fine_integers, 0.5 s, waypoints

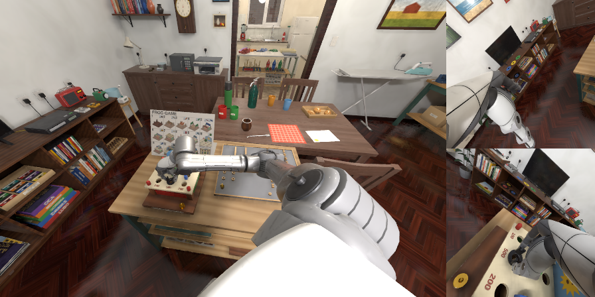R 604 -154 133, 0 -1 -100, 79 61 0, 16, tips 15 27 134, 17 72 135, 7 47 70, -11 39 67. L 353 420 492, -1 0 -100, -97 -26 1, 104, tips 9 10 133, 25 -112 135, 6 -113 135, -11 -113 131. Base. Head -42 42. Camera 115 -54 718, 55 -50 -67, -67 -74 0
60353,-15360,13329,13842,28144,-92,1603,1477,2734,13386,1695,7187,13532,686,4727,7016,-1075,3933,6710,35268,42001,49189,24869,-19127,-55,10370,877,991,13309,2490,-11246,13485,648,-11256,13531,-1138,-11320,13130,0,0,0,-7333,7345

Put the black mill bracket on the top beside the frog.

60328,-15437,12931,13851,28152,-97,143,1555,4457,12953,1847,5545,13028,681,4729,7051,-1076,4005,6640,35291,41970,49192,24870,-19126,-56,10370,877,990,13309,2491,-11247,13484,648,-11254,13532,-1139,-11320,13130,1,-3,-3,-7329,7344
